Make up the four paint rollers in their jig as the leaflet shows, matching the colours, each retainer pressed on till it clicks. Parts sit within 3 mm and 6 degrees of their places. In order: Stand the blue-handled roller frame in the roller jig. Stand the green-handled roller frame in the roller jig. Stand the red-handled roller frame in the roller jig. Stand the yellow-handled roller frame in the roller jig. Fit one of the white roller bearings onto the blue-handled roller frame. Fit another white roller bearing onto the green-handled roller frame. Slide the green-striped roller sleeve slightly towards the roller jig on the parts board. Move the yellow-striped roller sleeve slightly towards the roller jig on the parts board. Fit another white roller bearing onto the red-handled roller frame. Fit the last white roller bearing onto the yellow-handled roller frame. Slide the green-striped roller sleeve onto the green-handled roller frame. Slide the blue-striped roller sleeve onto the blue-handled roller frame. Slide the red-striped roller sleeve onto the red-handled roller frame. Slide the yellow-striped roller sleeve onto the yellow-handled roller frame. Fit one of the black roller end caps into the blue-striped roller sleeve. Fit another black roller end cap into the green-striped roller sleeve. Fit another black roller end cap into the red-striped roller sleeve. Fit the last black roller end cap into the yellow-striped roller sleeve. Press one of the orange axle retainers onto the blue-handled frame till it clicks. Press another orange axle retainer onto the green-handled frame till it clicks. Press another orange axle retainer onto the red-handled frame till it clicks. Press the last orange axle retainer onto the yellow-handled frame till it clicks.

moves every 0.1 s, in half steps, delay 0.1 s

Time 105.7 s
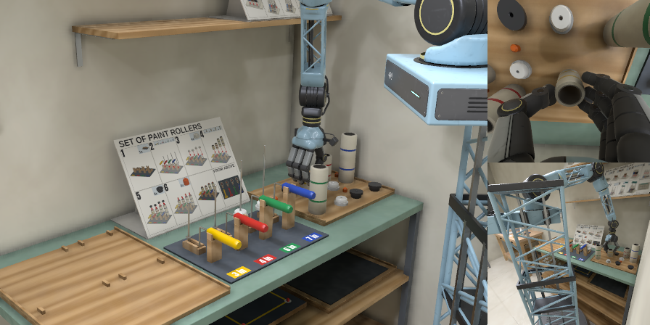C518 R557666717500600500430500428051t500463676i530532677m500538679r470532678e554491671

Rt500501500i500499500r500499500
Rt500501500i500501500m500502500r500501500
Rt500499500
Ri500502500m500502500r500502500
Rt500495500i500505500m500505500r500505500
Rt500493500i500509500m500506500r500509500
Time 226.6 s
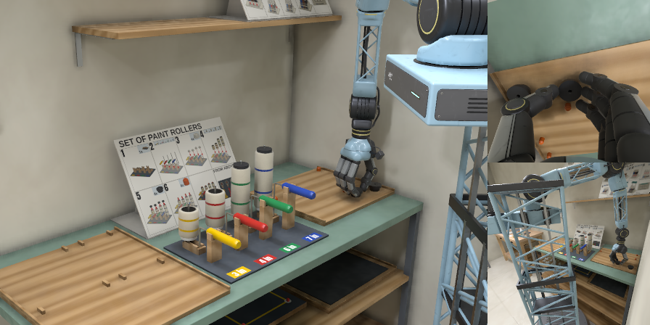C518 R597672715500600500414500448040t500470675i530527677m500533678r470526677e596491685

R466422479r500502501
R452416471500502500500m500493499
R446416466500504500500t500503499
R444418464
R444418464498504499500m500495499e441424451
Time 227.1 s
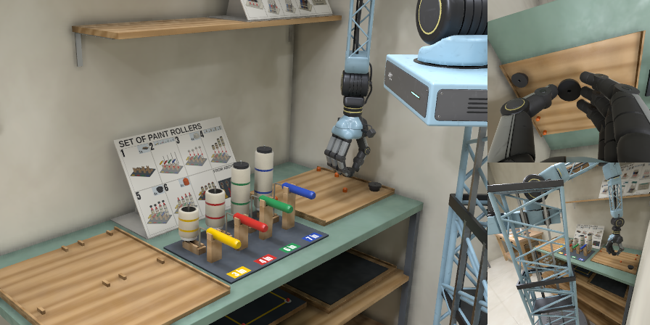C518 R587653708499600501413500451040t500468676i530528677m500532679r470528678e589474678

R444418464498504499500e437426445
R444418464498504500500e445426441
R444420462498504500500e448430438
R442422463500504500500t500504499m500494498
R435428460500504500500
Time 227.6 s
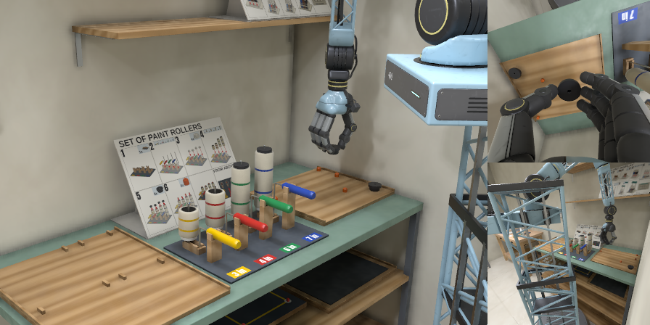C518 R572630698499600501411500454040t500468676i530528677m500532679r470528678e575453663

R430434457498504499500
R425446452498506499500r500499500
R418456450t500505499
R415468446500504500500m500493499
R413478445500506500500
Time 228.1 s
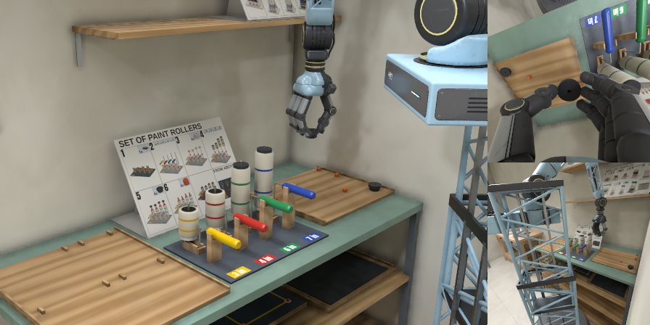C518 R549615684500600501409500458040t500468676i530528677m500532678r470527678e558438641

R412490443498506500500
R410496444498506500500t500504499m500494499e434502442
R411500445500506500500e432504438
R410500444500506500500t500503500r500501500
R410500444500506500500
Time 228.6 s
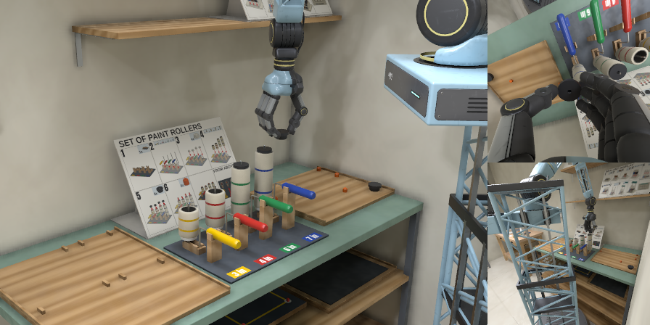C518 R528613670500600500407500463040t500469676i530528677m500532679r470527678e544438628

R410504444500504500500m500495499
R410510444500504500500t500503499
R413518445498506500500i500501500
R415530446498506500500t500502499
R420542449500504502500
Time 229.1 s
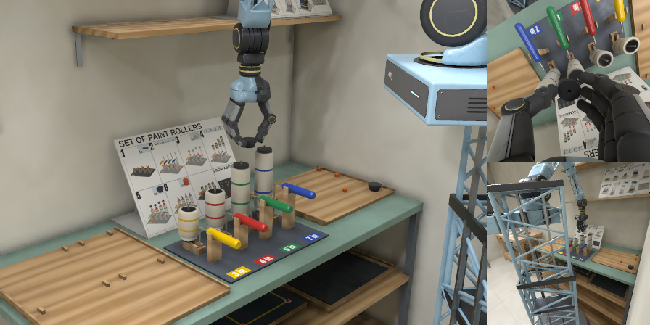C518 R504616655500600500405500468041t500468676i530529677m500532679r470528678e529441613

R425552452500504502500m500494499e442550463
R431558455500504502500t500504499i500499500e443556467
R442558463500504500500t500505499r500499500e454554480
R457554473e465548492
R471540484500502502500
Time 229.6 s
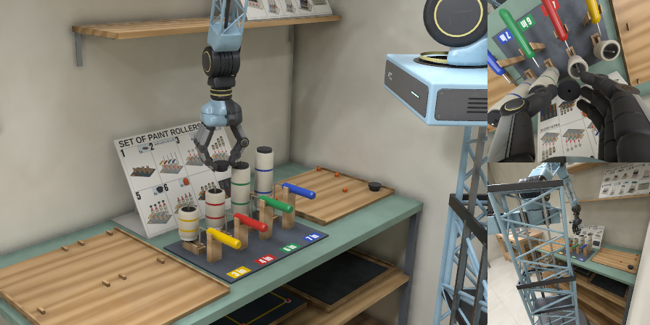C518 R485631643501600500404501472040t500468676i530528677m500532679r470528678e513455603

R483524488t500504499
R492510494r500501500
R500504498t500503500i500501501m500495499
hold
Rt500502500
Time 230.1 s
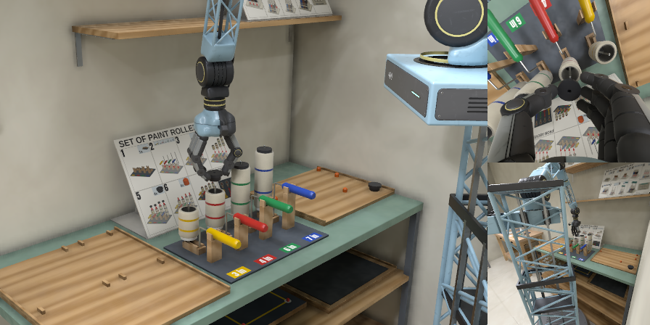C518 R482636641500600500404500473041t500468676i530529678m500532679r470528678e510461603

Rm500496499
Rr500501500
Rt500502499
Ri500501500
Rt500501499m500497499
R501500496t500502500m500496499
R502500491t500504499i500499500m500495499r500499500
R502502489t500506499
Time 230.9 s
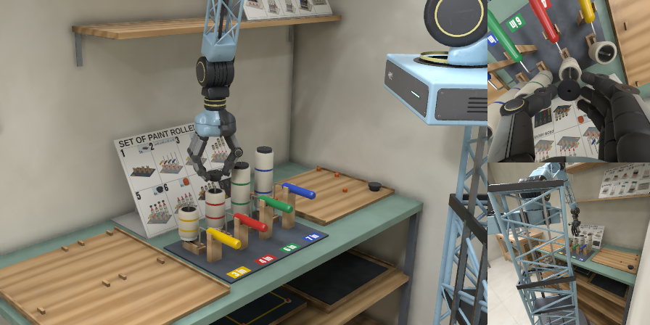C518 R482636641500600500404500473041t500467676i530530678m500532678r470529678e510461603

R501502487500500502500
R501502487t500505499
R503500489499500502500t500503499
R504500491m500495499
R501502496t500502500r500501500
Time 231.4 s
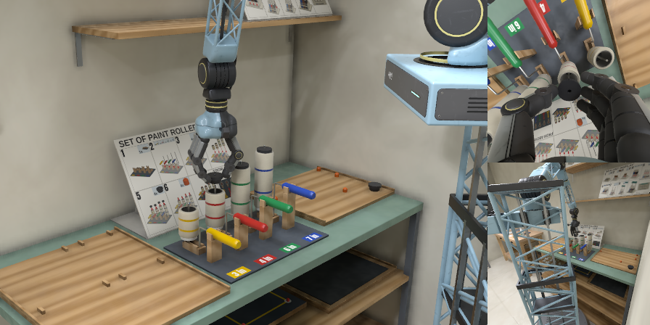C518 R483636637498600499404498473040t500468676i530529678m500532679r470528678e510460603

R500506498t500501500i500501500m500496499
R500510498
R500510500
R500510500
R500512500t500502499
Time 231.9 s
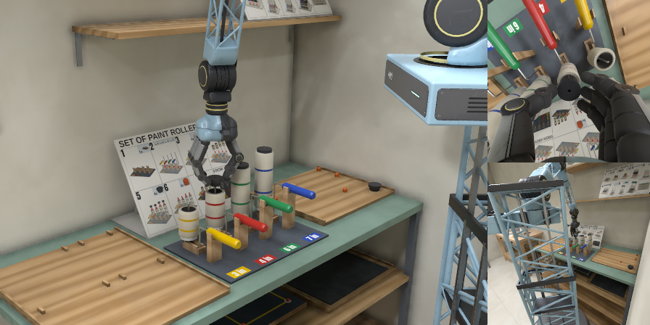C518 R483638637498600499404498473041t500468676i530530678m500532679r470529678e510461604

R500512500t500503499
R500510500m500495499
R500510500i500499500r500499500
R500512500t500504499
R500512500
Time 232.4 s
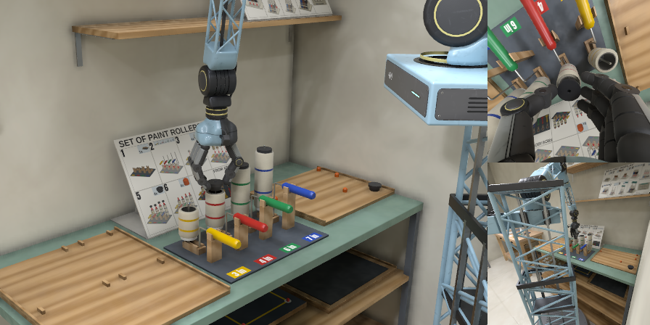C518 R483641637498600499404498473041t500468676i530530678m500532679r470529678e509463606

R500510500
R500510500
R500512500
R500510500t500503500
hold
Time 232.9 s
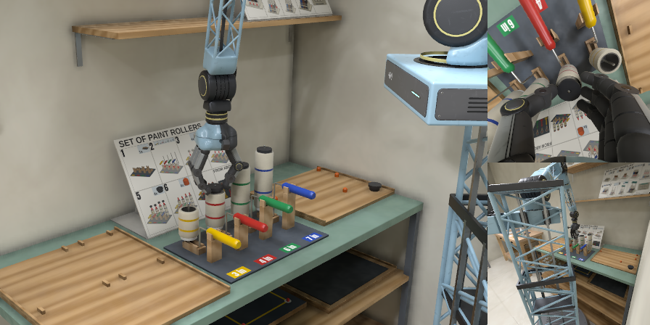C518 R483645637498600499404498473041t500468676i530529678m500532679r470528678e508466607

R501502498
Rm500496499
R500500500t500502499i500501500r500501500
hold
Rm500497499
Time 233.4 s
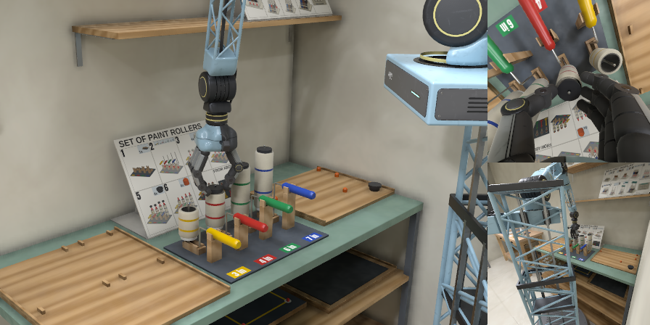C518 R483645637498600499404498473041t500468676i530529678m500532679r470528678e508467608

R502500500501500498500t500501500m500498500
Rt500500501i500499500m500501500r500499500
R500500498500500500500i500500499r500500499
Rt500499500i500501500m500501500r500501500
Ri500502500m500501500r500502500
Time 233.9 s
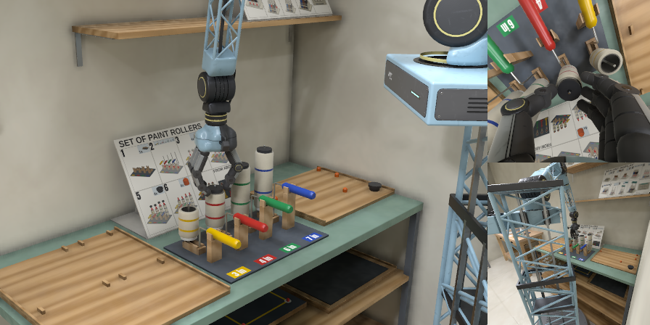C518 R483645637499600500404499473043t500467677i530529678m500533679r470528677e508467606

Rt500498500i500503501m500502500r500503501
Rt500494499i500506500m500505499r500506500
Rt500492499i500508500m500507499r500509500
Rm500505500
Rm500502500
